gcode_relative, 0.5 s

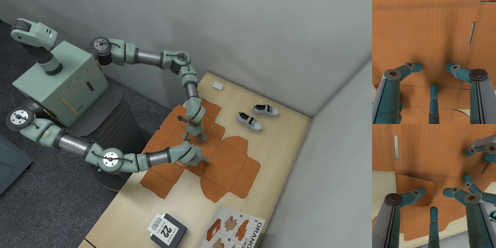R 624 111 46, 9 33 -94, 28 90 35, 44, tips 0 -30 147, 26 15 146, -26 15 146. L 540 208 19, 0 -7 -100, -50 86 -6, 55, tips 0 36 146, 31 -18 147, -31 -18 147. Base. Camera 803 -212 1111, -28 38 -88, 85 53 -4

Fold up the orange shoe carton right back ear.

T1 G91 G1 X-2.0 Y-38.8 Z48.5 A2.3 B-0.8 C-0.1 S44.2
T1 M100 (thumb) 0.0 -0.2 -1.0
T2 G91 G1 X-0.1 Y0.3 Z0.0 A0.0 B0.0 C0.0 S58.9
